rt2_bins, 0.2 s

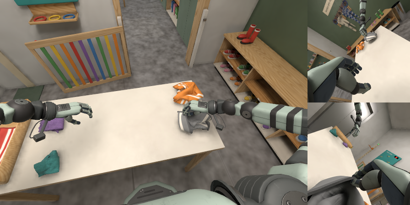R 444 -246 103, 22 42 -88, 42 78 47, 1, tips 13 29 105, 18 42 106, 6 43 107, -10 38 102. L 462 210 185, 7 -16 -98, -35 92 -18, 40, tips 13 -13 105, 18 -66 105, 3 -66 106, -10 -66 102. Base. Head -12 54. Camera 126 -16 691, 57 -12 -81, -21 -98 0

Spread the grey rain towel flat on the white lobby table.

0 127 139 152 124 130 126 255 128 128 128 128 128 128 128 128 128 128 128 128 128 128 128 128 128 128 128 128 128 128 128 128 128 128 128 128 128 128 128 128 128 128 128 128
